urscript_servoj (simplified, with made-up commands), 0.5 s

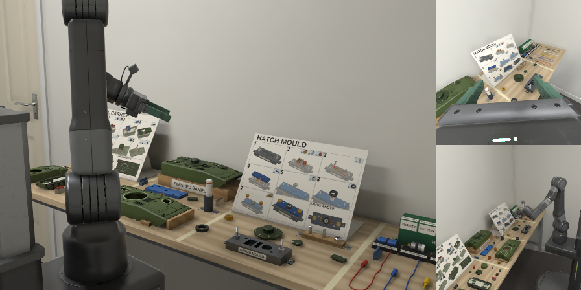R joints -58 17 109 -65 83 -55, 435 168 372, 68 -60 -42, -66 -75 2, 110. Torso joints 465. Base. Camera -489 -840 593, 74 64 -22, 66 -75 2
servoj([-1.0062, 0.2979, 1.9014, -1.1278, 1.4421, -0.9616])
rq_move(0)
set_torso([0.465])
set_base([0.000, 0.000, 0.0000])

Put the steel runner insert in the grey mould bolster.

servoj([-0.7678, 0.4835, 1.5166, -0.8576, 1.3860, -1.4065])
rq_move(93)
